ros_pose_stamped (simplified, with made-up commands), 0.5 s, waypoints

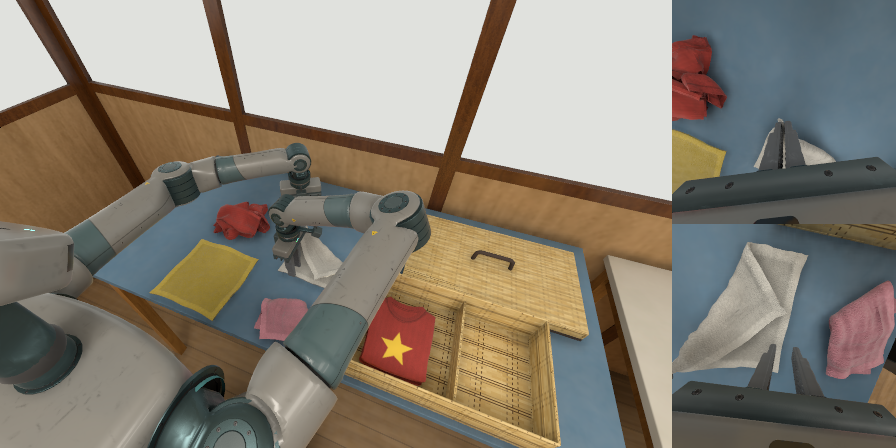R 554 -26 839, 0 0 -100, -100 -4 0, 29. L 730 25 881, 0 0 -100, 53 -85 0, 5. Base. Camera 63 -366 1658, 64 26 -72, 38 -93 1
right_pose: {position: {x: 0.5537, y: -0.0261, z: 0.8389}, orientation: {x: 0.723, y: -0.691, z: -0.001, w: 0.001}}
right_gripper: {position: 0.0295}
left_pose: {position: {x: 0.7302, y: 0.0249, z: 0.8808}, orientation: {x: -0.962, y: -0.274, z: 0.002, w: 0.001}}
left_gripper: {position: 0.0051}
base: {forward: 0.0000, left: 0.0000, turn_left: 0.000}

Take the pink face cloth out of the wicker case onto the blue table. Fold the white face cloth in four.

right_pose: {position: {x: 0.5619, y: -0.0059, z: 0.8312}, orientation: {x: 0.708, y: -0.706, z: 0.002, w: -0.004}}
left_pose: {position: {x: 0.7381, y: 0.0262, z: 0.8820}, orientation: {x: -0.976, y: -0.218, z: -0.002, w: -0.001}}
left_gripper: {position: 0.0066}
